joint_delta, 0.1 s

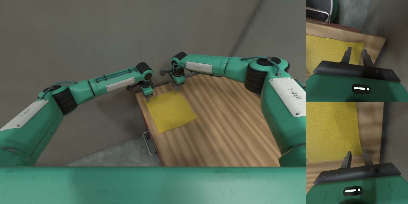R joints 78 19 -106 61 -91 68 -69, 709 -139 855, -1 0 -100, 92 39 -1, 36. L joints 62 17 -81 76 64 -84 -9, 627 43 854, -1 -1 -100, 92 39 -1, 36. Torso joints 730. Base. Head 0 54. Camera 129 0 1511, 58 0 -82, 0 -100 0

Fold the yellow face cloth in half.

R487485503452510506466500 L495484503457507511473500 B500500500
